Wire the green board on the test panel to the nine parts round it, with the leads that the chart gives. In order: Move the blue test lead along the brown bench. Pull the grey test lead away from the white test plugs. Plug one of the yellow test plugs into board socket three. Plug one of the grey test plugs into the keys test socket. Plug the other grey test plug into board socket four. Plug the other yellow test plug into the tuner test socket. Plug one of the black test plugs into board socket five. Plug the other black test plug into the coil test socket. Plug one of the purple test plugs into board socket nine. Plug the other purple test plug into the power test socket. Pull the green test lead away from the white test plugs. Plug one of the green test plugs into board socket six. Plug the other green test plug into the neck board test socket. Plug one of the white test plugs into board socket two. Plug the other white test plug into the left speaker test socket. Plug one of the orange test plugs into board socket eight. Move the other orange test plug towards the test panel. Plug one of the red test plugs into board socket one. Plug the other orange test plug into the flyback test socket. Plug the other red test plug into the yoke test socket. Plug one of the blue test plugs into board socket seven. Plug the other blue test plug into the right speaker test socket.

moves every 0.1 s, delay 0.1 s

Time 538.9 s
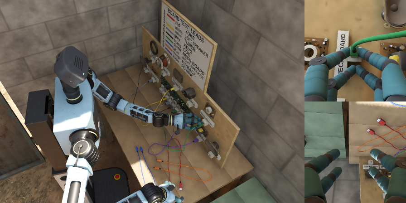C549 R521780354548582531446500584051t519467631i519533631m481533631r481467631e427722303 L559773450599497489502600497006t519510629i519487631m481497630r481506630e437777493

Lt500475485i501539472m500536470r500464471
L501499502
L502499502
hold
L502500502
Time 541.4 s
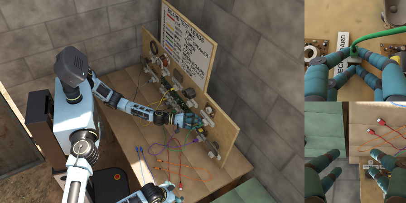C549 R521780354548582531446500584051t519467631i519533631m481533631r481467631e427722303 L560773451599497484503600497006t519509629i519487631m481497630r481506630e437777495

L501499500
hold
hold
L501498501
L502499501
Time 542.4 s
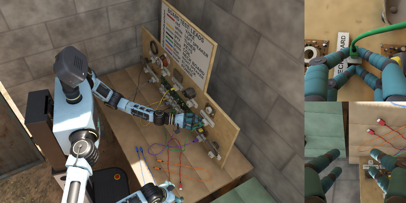C549 R521780354548582531446500584051t519467631i519533631m481533631r481467631e427722303 L560773450599497484503600497006t519509629i519487631m481497630r481506630e438776495

L499500501
L498500501
L499500501
L498501501
L497500501
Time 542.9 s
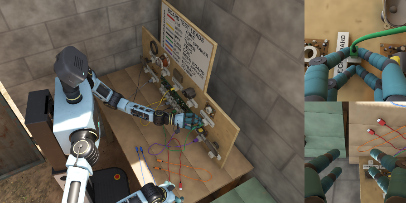C549 R521780354548582531446500584051t519467631i519533631m481533631r481467631e427722303 L560773451599496484503600497006t519509629i519487631m481497630r481506630e437777494

L499500502
L500500502t500480490i501533479m500530477r500469478
L501500502t500486494i501526486m500523485r500477486
L502500503t500488495i501522489m500520488r500480489
Lt500485493i501526486m500524485r500476485
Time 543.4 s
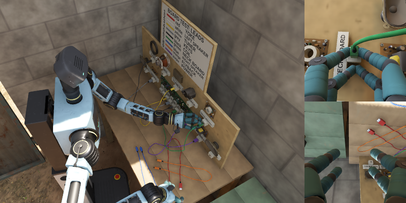C549 R520780354548582531446500584051t519467631i519533631m481533631r481467631e427722303 L560773451599496484503600497007t518510630i519487631m481497630r481506630e437777495

Lt500482491i501529483m500527481r500472482
Lt500479489i501533479m500530477r500469478
L500499503t500477487i501536475m500533473r500466474
L499498503t500475485i501539472m500536470r500463471
Li501539472
L499497502i501539472
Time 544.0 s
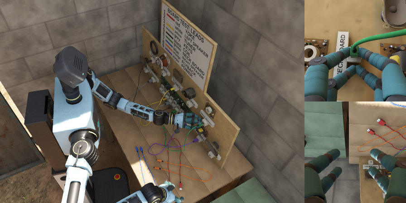C549 R521780354548582531446500584051t519467631i519533631m481533631r481467631e427722303 L560773451599496483503600497006t519510629i519487631m481497630r481506630e437777495

L499497501i501539472
hold
L499496500
L499496499
L500497500
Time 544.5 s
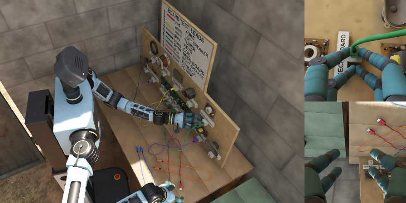C549 R521780354548582531446500584051t519467631i519533631m481533631r481467631e427722303 L560773451599497484503600498006t519510629i519487631m481497630r481506630e437777495

L501497501
hold
L501498502
L501499502
L502500502
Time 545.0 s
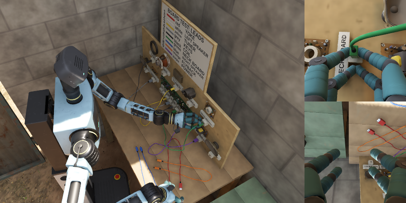C549 R521780354548582531446500584051t519467631i519533631m481533631r481467631e427722303 L560772451599497484503600498006t519509629i519487631m481497630r481506630e438777495

L502500503
L503499503
L502498502
L502499500
L501500501
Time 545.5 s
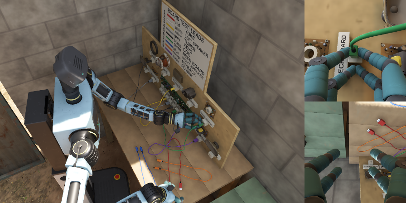C549 R520780354548582531446500584051t519467631i519533631m481533631r481467631e427722303 L560773451599497483503600498006t519509629i519487631m481497630r481506630e438776495

hold
L502500502
hold
hold
L501499501
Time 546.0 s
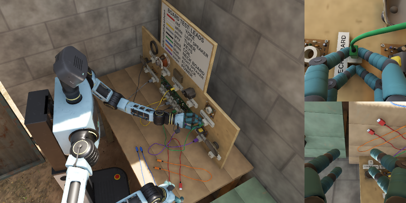C549 R520780354548582531446500584051t519467631i519533631m481533631r481467631e427722303 L560773451599496483503600498006t519509629i519487631m481497630r481506630e438777494

L500500500i501539472
Li501539472
L501500501i501539472
L502500502i501539472
Lt499476486i501539471
L503500502i501539471
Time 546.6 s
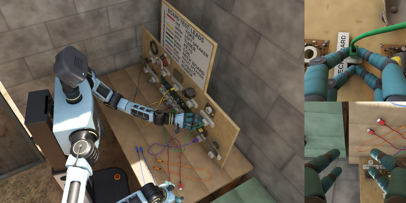C549 R520780354548582531446500584051t519467631i519533631m481533631r481467631e427722303 L560773450599496483503600497006t519509629i519487631m481497630r481506630e438777494

L502501501i501539471
L502501500i501539472
L501500502i501539472
L501500503i501539471
hold
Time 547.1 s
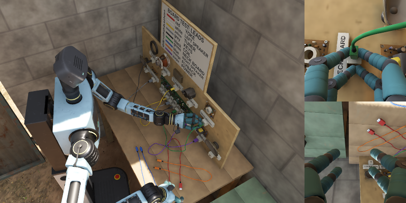C549 R520780354548582531446500584051t519467631i519533631m481533631r481467631e427722303 L560773450599496483503600497006t518509629i519487631m481497630r481506630e438777494

hold
hold
hold
L500501502
L500502501
hold
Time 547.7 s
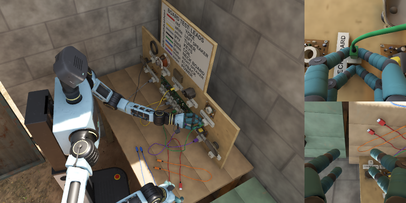C549 R520780354548582531446500584051t519467631i519533631m481533631r481467631e427722303 L560773450599496483503600497006t518509629i519487631m481497630r481506630e438777494

L499502502
L499502502
L498503502
L498502502
L498502503
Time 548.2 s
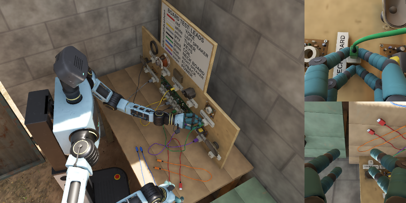C549 R521780354548582531446500584051t519467631i519533631m481533631r481467631e427722303 L560773451599496484504600497006t518509629i519487631m481497630r481506630e437777494

L500501502500500501500
L501501502
L502500502
L503500502
L503500503
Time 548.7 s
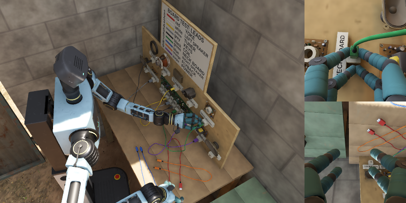C549 R520780354548582531446500584051t519467631i519533631m481533631r481467631e427722303 L560773451599496483503600497006t518509629i519487631m481497630r481506630e437777494

L503501503
L501502504
L500501505
L499501505
L499501505
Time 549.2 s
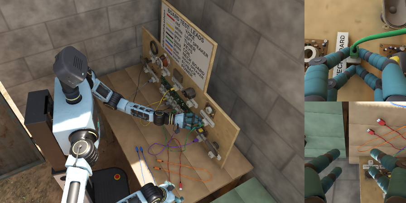C549 R520780354548582531446500584051t519467631i519533631m481533631r481467631e427722303 L560773451598496483503600497006t518509629i519487631m481497630r481506630e437777494

L498500504
L499500504
L498499503
L498499504
L499499504
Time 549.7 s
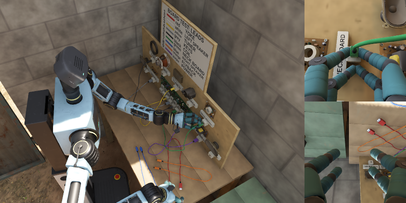C549 R521780354548582531446500584051t519467631i519533631m481533631r481467631e427722303 L560773451598497483503600497006t518509629i519487631m481497630r481506630e437777495

L500499504
L500498504
hold
L501500503
hold
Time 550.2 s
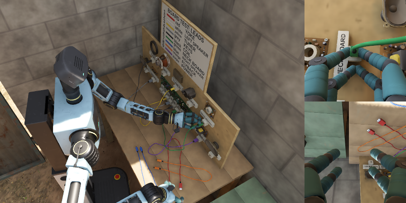C549 R521780354548582531446500584051t519467631i519533631m481533631r481467631e427722303 L560773451599497483503600497006t518509629i519487631m481497630r481506630e437777496

L502501503t501476487i499539471
L502501504
L503500504
hold
L502500504
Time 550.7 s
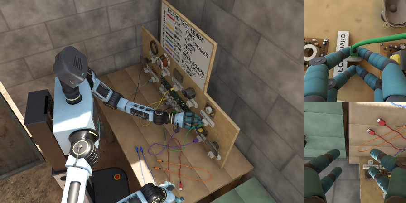C549 R520780354548582531446500584051t519467631i519533631m481533631r481467631e427722303 L560773451598497483503600497006t519509629i519487631m481497630r481506630e437777495

L501499503
hold
L502500503
hold
hold
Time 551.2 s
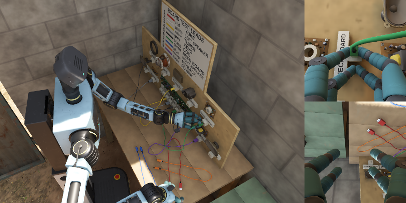C549 R521780354548582531446500584051t519467631i519533631m481533631r481467631e427722303 L560773451598497483503600497006t519510629i519487631m481497630r481506630e437777495

L501499503
L500498502
L500499502
L501500502
L502500502
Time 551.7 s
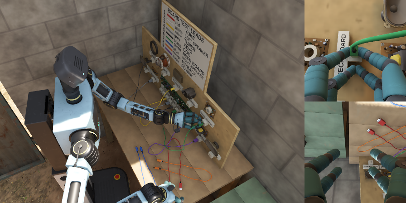C549 R521780354548582531446500584051t519467631i519533631m481533631r481467631e427722303 L560773451599497483503600497006t519510629i519487631m481497630r481506630e437777495

L502500503
L503500503
L502499503
L501498501
L501499502
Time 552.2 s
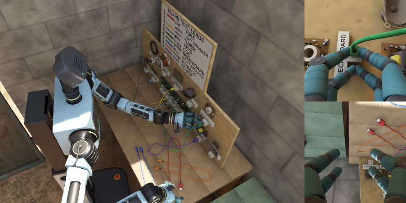C549 R520780354548582531446500584051t519467631i519533631m481533631r481467631e427722303 L560773451598497483503600497006t519510629i519487631m481497630r481506630e437777495

L502499502
hold
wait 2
L501499501
L500498500
L501499501
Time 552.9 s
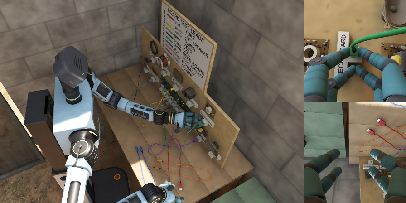C549 R520780354548582531446500584051t519467631i519533631m481533631r481467631e427722303 L560773451599497483503600497006t519510629i519487631m481497630r481506630e438777495

hold
L502499502
hold
hold
L502499501
L502498499
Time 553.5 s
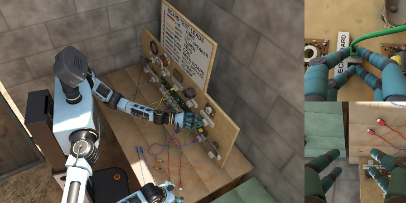C549 R520780354548582531446500584051t519467631i519533631m481533631r481467631e427722303 L560773451599497483503600498006t519510629i519487631m481497630r481506630e438777495

hold
L501498498
hold
L500499498
L499499497
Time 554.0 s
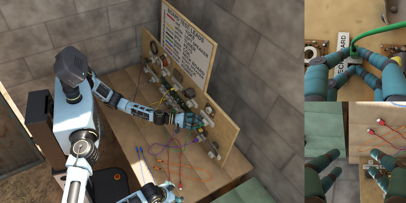C549 R521780355548582531446500584051t519467631i519533631m481533631r481467631e427722303 L560773450599497484502600498006t519510629i519487631m481497630r481506630e438777494

L499499499
L500499500
hold
hold
Lt499476486i501539471
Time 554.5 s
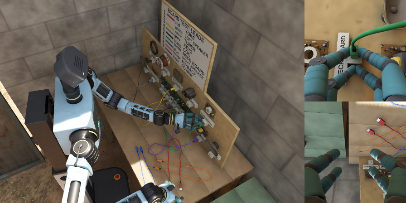C549 R521780354548582531446500584051t519467631i519533631m481533631r481467631e427722303 L560773450599497484503600498006t519510629i519487631m481497630r481506630e438777494

Li501539471
Li501539471
Li501539471
L496499499i501539471
L491499496
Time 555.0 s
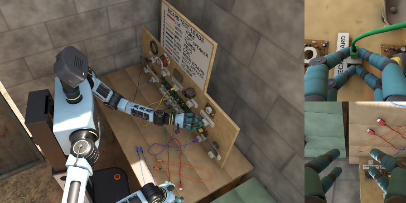C549 R521780354548582531446500584051t519467631i519533631m481533631r481467631e427722303 L560773450599497484503600497006t518510629i519487631m481497630r481506630e438777494

L485499497500498500500
L480499501500496500500
L481499506500494500500t500478488i501537474m500533473r500466474
L487500507t500483492i501530482m500527481r500473482
Lt500485493i501528483m500525483r500474483
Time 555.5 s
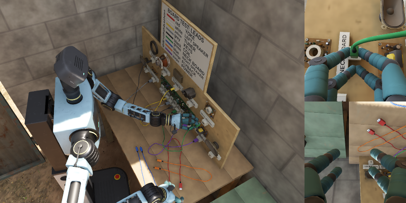C549 R520780354548582531446500584051t519467631i519533631m481533631r481467631e426722303 L555773450599497488502600498006t518510629i519487631m481497630r481506630e434779494

Lt500490497i501521490m500518490r500482490
Lt500490496i501520490
Lt500489496i501520490
Li501520490
hold
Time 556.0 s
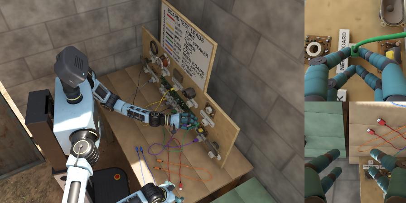C549 R521780354548582531446500584051t519467631i519533631m481533631r481467631e427722303 L554773451599497489502600498007t518511630i519487631m481496630r481507630e432779494

hold
hold
hold
hold
L499499498501498500500
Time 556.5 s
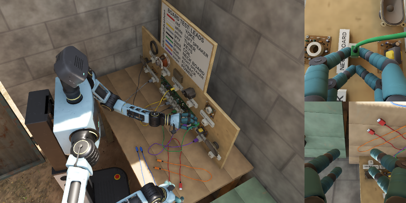C549 R521780354548582531446500584051t519467631i519533631m481533631r481467631e427722303 L554773451599497489502600498007t518511631i519487631m481496630r481507630e432779494

L500498496502496500500t501488494i501519490
L501498493503494500500
L501497493503494500500
L501498495
L502498499
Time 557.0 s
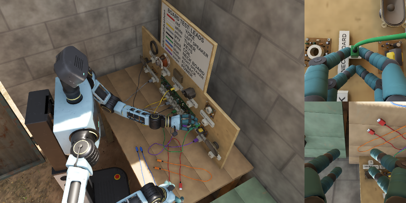C549 R521780354548582531446500584051t519467631i519533631m481533631r481467631e427722303 L555773450600498494502600500007t519511630i519487630m481496630r481507630e433779490

L502499501501499500500
L502499503
L501499502
L501499502
hold
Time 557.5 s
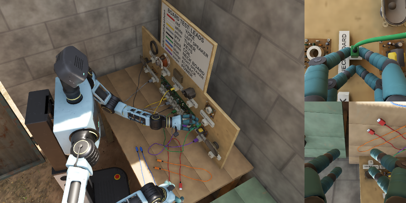C549 R521780354548582531446500584051t519467631i519533631m481533631r481467631e427722303 L556772449600498496502600502007t519511630i519487630m481496630r481507630e434779489

hold
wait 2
L500499501
L501499502
L502499502
L502500503
